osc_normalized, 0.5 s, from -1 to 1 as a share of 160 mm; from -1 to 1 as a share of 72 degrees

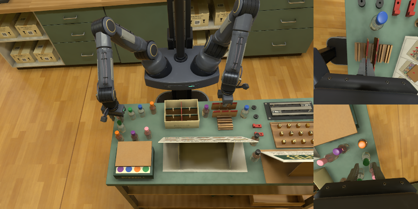R 460 -345 131, 0 0 -100, -19 -98 0, 40. L 361 226 93, 0 0 -100, 100 -2 0, 2. Base. Camera 1120 -7 1255, -55 -10 -83, -2 99 -10

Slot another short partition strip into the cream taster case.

[0.000, 0.000, 0.000, 0.000, 0.000, 0.000, 0.27, 0.045, -0.507, 0.505, 0.001, -0.004, -0.339, 1.00, 0.000, 0.000, 0.000]
